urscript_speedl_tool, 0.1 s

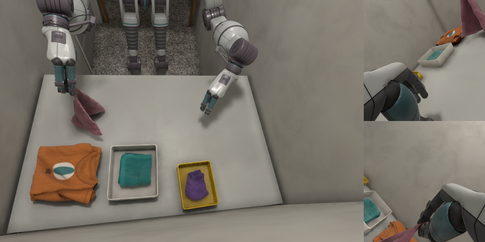R -282 544 344, -9 84 -54, 30 -50 -82, 0, tips 22 53 153, 32 68 155, 7 58 153. L 210 723 424, -12 97 -21, 48 24 85, 44, tips 21 -26 153, 30 -90 154, 6 -90 154. Base. Camera 822, 12 90 42, 99 -13 0

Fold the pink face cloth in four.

speedl(in_tool([0.094, 0.099, -0.059, -0.21, 0.18, 0.09]), a=5) # right
rq_move(254) # right
set_thumb([0.000, 0.000, 0.000]) # right
set_index([0.000, 0.000, 0.000]) # right
set_middle([0.000, 0.000, 0.000]) # right
speedl(in_tool([0.000, 0.000, 0.000, 0.00, 0.00, 0.00]), a=5) # left
rq_move(161) # left
set_thumb([0.000, 0.000, 0.000]) # left
set_index([0.000, 0.000, 0.000]) # left
set_middle([0.000, 0.000, 0.000]) # left
set_base([0.000, 0.000, 0.00])
